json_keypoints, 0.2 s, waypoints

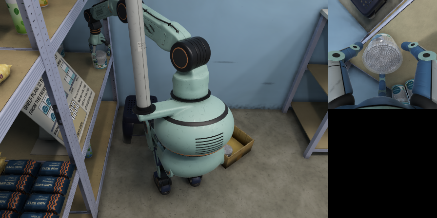R 614 313 551, 1 1 -100, -6 100 1, 97, tips 0 -57 147, 49 28 147, -49 28 147. Base. Camera -859 381 1393, 71 -24 -66, -30 -95 2
{"arm": {"points": [612.1, 312.1, 670.6, 617.3, 254.6, 550.3, 609.9, 371.0, 550.9], "thumb": [0.0, -56.7, 146.7], "index": [48.7, 27.8, 146.8], "middle": [-48.6, 28.0, 146.8]}, "base": [0.0, 0.0, 0.000]}

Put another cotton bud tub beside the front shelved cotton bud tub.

{"arm": {"points": [611.5, 312.5, 689.9, 617.0, 252.4, 569.6, 610.3, 374.4, 570.3], "thumb": [0.0, -59.5, 146.6], "index": [51.0, 29.6, 146.7], "middle": [-51.2, 29.3, 146.8]}}
